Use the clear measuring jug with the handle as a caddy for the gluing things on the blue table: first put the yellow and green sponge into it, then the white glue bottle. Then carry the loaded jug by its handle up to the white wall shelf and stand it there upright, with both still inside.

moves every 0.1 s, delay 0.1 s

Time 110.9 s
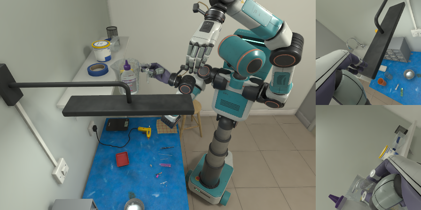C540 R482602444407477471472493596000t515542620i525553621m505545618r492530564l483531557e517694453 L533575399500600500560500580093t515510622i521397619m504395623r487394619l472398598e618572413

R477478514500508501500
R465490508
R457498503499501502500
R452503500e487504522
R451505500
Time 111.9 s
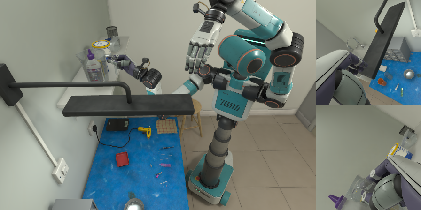C540 R441597451404477483484493598000t515542620i525553621m505545618r492530564l483531557e505685463 L533575398500600500560500580093t515510622i521397619m504395623r487394619l472398598e618572413

R478506500
R485504500
R491501500
R496499501t500524489i496488496
R500498501500500502500
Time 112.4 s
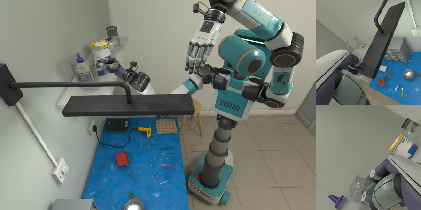C540 R429601450404477483484493598000t515542620i525553621m505545618r492530564l483531557e503685466 L533575398500600500560500580093t515510622i521397619m504395623r487394619l472398598e618572413

hold
R502498500
R501498500500500502500
hold
R501499501499500502500
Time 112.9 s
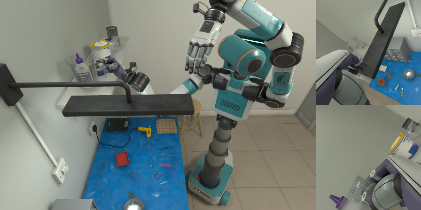C540 R429601450404477482484492598000t515541620i523554621m505545618r492530564l483531557e503685466 L533575398500600500560500580093t515510622i521397619m504395623r487394619l472398598e618572413

R502501500
R503505500498500502500
R503509500498500502500e502508505
R502511500498500502500e502508506
R501510500e503508504
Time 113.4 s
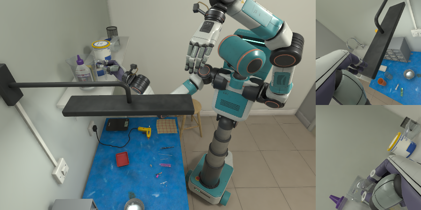C540 R430603450405475483484493598000t515541620i523554621m505545618r492530564l483531557e504688467 L533575398500600500560500580093t515510622i521397619m504395623r487394619l472398598e618572413

R502507500e503506502
R502506500499500500500e502504502
R501504501499500498500
R501503500499500495500
R501503500499500492500
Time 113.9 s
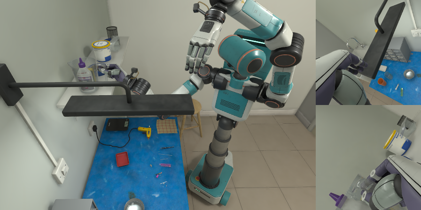C540 R430608450404476483484495599000t515542620i523554621m505545618r492530564l483531557e505690468 L533575399500600500560500580093t515510622i521397619m504395623r487394619l472398598e618572413

R501503500500500489500t499522489i497486495
R501502500501500489500
R500502500500500492500
R500502500501500494500t499514494i498492497m500497498
Rt500502500i499499500m500499500l501500500
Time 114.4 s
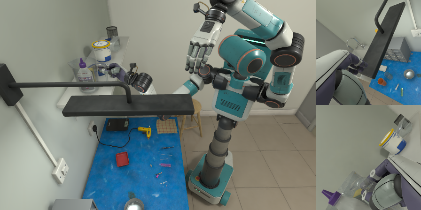C540 R430609450402492483483499599000t515543620i524554621m505545618r492529564l483531557e506686462 L533575398500600500560500580093t515510622i521397619m504395623r487394619l472398598e618572413

Rt500499500i499501500m500501500l499500500
Rl500500501
Rt499500499i499500500m500501500l501500500
R500501500t499500499m500502500l501500500
Rt498497499i500503500m500504500
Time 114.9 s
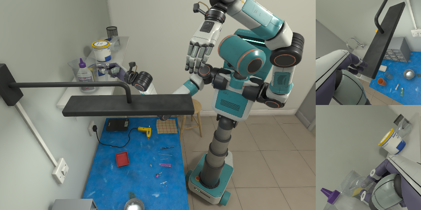C540 R430609450402495483483499599000t517540620i524556622m505546618r492529564l482530557e506686462 L533575399500600500560500580093t515510622i521397619m504395623r487394619l472398598e618572413

Rt498490500i500510501m500512502r500500506l500501504
Rt498483501i501516501m500515503r499501506l500500505
Rt499483502i500514501m501519504r499500505l500501510
Rt500486501i500510500m501518502r500500506l500500505
Rt500489501i499508500m501516501r500500506l501500506
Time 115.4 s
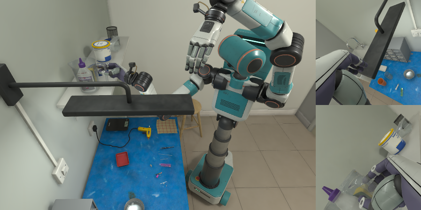C540 R430610450402495483483499599026t515526621i524571623m505562621r492530569l482531562e506686462 L533575398500600500560500580093t515510622i521397619m504395623r487394619l472398598e618572413

Rt500494501i500505500l501500505
Rt500498500r500501503
Rr500501502l500501502
Rr499501502
Rl500501501
Rl500501502
hold
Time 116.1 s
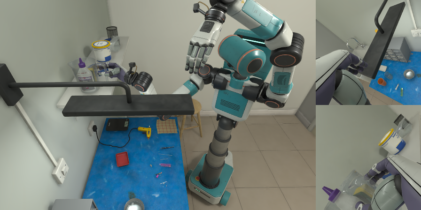C540 R430610450402495483483499599046t515517622i524578623m506578622r491531577l482531569e506686462 L533575399500600500560500580093t515510622i521397619m504395623r487394619l472398598e618572413

hold
R503500501t500496501i500503500m500504501l500501501
R506500501i500504500
R510500502
R515500503
R520500504
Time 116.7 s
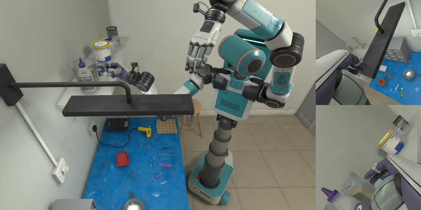C540 R433610451402495483483499599053t515514622i524582623m506582623r491531578l482532570e507687462 L533575398500600500560500580093t515510622i521397619m504395623r487394619l472398598e618572413

R523500504
R528499505
R532499506e505506498
R533499506e504505498
R530499506e505504496
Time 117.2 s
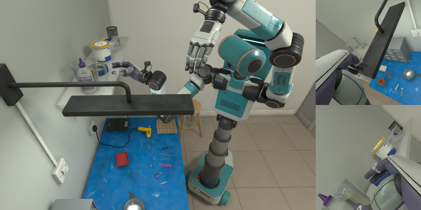C540 R448610453402495483483499599053t515514622i524582623m506582623r491531578l482532570e510691461 L533575398500600500560500580093t515510622i521397619m504395623r487394619l472398598e618572413

R523499504e505502496
R515500503e503501498
R507500501e501500499
Re500499499
R500499500
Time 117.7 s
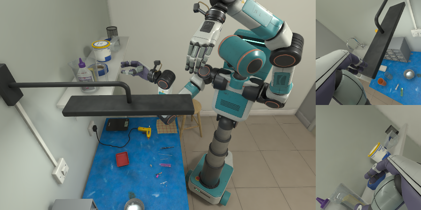C540 R457610455402495483483499599053t515514622i524582623m506582623r491531578l482532570e512693460 L533575399500600500560500580093t515510622i521397619m504395623r487394619l472398598e618572413

hold
hold
hold
hold
hold
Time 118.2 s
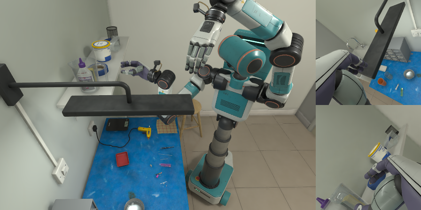C540 R457610455402495483483499599053t515514622i524582623m506582623r491531578l482532570e512693460 L533575399500600500560500580093t515510622i521397619m504395623r487394619l472398598e618572413

hold
hold
hold
hold
hold
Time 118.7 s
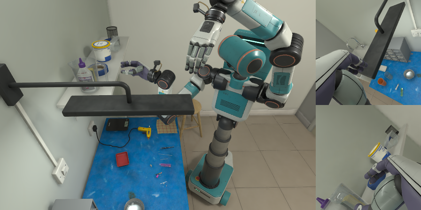C540 R457610455402495483483499599053t515514622i524582623m506582623r491531578l482532570e512693460 L533575399500600500560500580093t515510622i521397619m504395623r487394619l472398598e618572413

done
